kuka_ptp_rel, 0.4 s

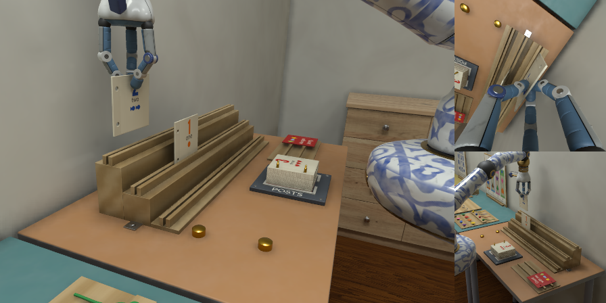R joints -17 57 16 34 -13 89 26, 643 230 235, 0 1 -100, 100 -1 0, 1, tips 0 -10 147, 7 4 146, -6 4 146. Torso joints 499. Base. Camera 277 701 301, 34 -89 -31, -93 -37 5

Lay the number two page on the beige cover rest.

PTP_REL {A1 9.68, A2 -17.32, A3 3.20, A4 29.97, A5 1.92, A6 -9.80, A7 -1.64}
GRIP(0.0)
SET_middle({middle_x -0.3, middle_y -1.1, middle_z 0.3})
